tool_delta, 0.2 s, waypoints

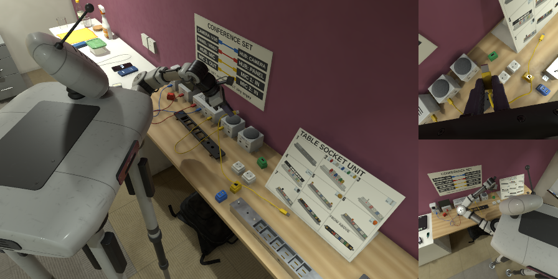R 84 701 918, 57 82 2, 4 0 -100, 14. Base. Camera 1007, 0 68 73, 100 0 0

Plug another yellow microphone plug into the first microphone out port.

R478437485507499490486 B500500500
